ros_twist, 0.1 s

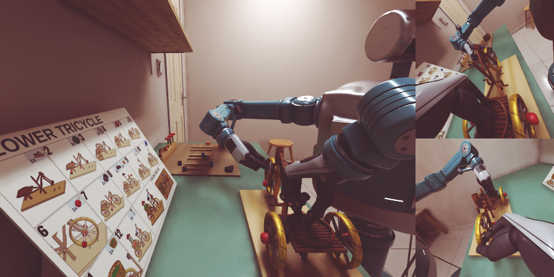R 402 -249 893, -61 61 -50, 78 57 -26, 0, tips 15 40 124, 16 55 125, 6 45 63. L 580 -81 892, 0 -1 -100, 29 96 -1, 0, tips 15 -37 124, 16 -56 126, 6 -44 74. Base. Camera 923 10 1121, -69 -67 -25, -69 72 -1

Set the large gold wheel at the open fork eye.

right_twist: {linear: {x: 0.002, y: 0.005, z: 0.007}, angular: {x: 0.00, y: 0.00, z: 0.04}}
right_gripper: {position: 0.000}
right_thumb: {thumb_x: 0.000, thumb_y: 0.000, thumb_z: 0.000}
right_index: {index_x: 0.000, index_y: 0.000, index_z: 0.000}
right_middle: {middle_x: 0.000, middle_y: 0.000, middle_z: 0.000}
left_twist: {linear: {x: 0.000, y: 0.000, z: 0.000}, angular: {x: 0.00, y: 0.00, z: 0.00}}
left_gripper: {position: 0.000}
left_thumb: {thumb_x: 0.000, thumb_y: 0.000, thumb_z: 0.000}
left_index: {index_x: 0.000, index_y: 0.000, index_z: 0.000}
left_middle: {middle_x: 0.000, middle_y: 0.000, middle_z: 0.000}
cmd_vel: {linear: {x: 0.000, y: 0.000}, angular: {z: 0.00}}
